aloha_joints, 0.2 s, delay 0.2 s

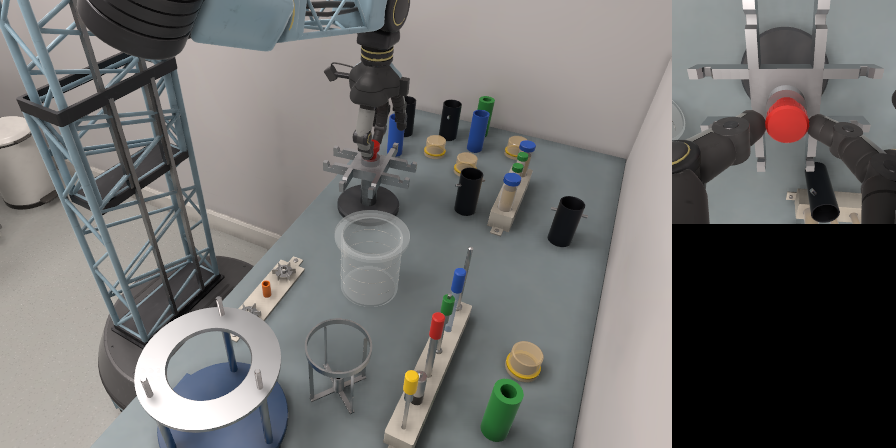R joints 41 105 63 121 63 -76 171, 502 161 173, -1 1 -100, -12 99 1, 34, tips 0 -27 175, 30 95 176, 0 29 179, -30 100 175. Torso joints 907. Base. Camera 917 -676 746, -39 65 -65, 86 51 0
[0.709, 1.830, 1.099, 2.119, 1.097, -1.319, 2.976, 0.22, 0.000, -0.027, 0.175, 0.030, 0.095, 0.176, 0.000, 0.029, 0.179, -0.030, 0.100, 0.175, 0.907, 0.000, 0.000, 0.000]

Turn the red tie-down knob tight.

[0.698, 1.749, 1.139, 2.172, 1.171, -1.327, 2.830, 0.32, 0.000, -0.035, 0.175, 0.030, 0.115, 0.164, 0.000, 0.036, 0.178, -0.030, 0.115, 0.165, 0.907, 0.000, 0.000, 0.000]
